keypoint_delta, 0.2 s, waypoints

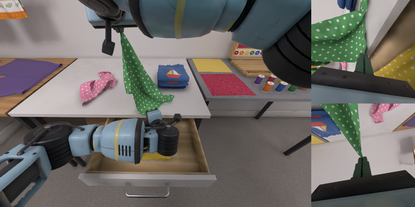R -116 75 445, -15 45 88, -99 1 -17, 2. L -34 408 371, -33 41 85, 13 91 -39, 2. Base. Head 0 42. Camera 1199, 0 67 74, 100 0 0

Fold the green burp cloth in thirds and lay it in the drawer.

R499499497494502497503502499 L495497496505499501506508499 B500500500
